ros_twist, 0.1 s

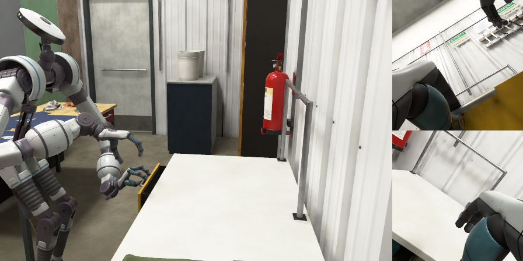R 610 -244 962, 41 4 -91, 91 8 41, 81, tips 21 8 153, 30 108 155, 6 109 154. L 604 20 734, 99 -6 -10, -10 1 -100, 6, tips 21 -46 152, 26 -61 152, 6 -84 154. Base. Camera 1114 -1736 1502, -13 96 -26, 99 13 0

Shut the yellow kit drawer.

right_twist: {linear: {x: 0.000, y: 0.000, z: 0.000}, angular: {x: 0.00, y: 0.00, z: 0.00}}
right_gripper: {position: 0.081}
right_thumb: {thumb_x: 0.000, thumb_y: 0.000, thumb_z: 0.000}
right_index: {index_x: 0.000, index_y: 0.000, index_z: 0.000}
right_middle: {middle_x: 0.000, middle_y: 0.000, middle_z: 0.000}
left_twist: {linear: {x: 0.081, y: -0.001, z: 0.000}, angular: {x: 0.00, y: 0.00, z: 0.00}}
left_gripper: {position: 0.000}
left_thumb: {thumb_x: 0.000, thumb_y: 0.000, thumb_z: 0.000}
left_index: {index_x: 0.000, index_y: 0.000, index_z: 0.000}
left_middle: {middle_x: 0.000, middle_y: 0.000, middle_z: 0.000}
cmd_vel: {linear: {x: 0.000, y: 0.000}, angular: {z: 0.00}}
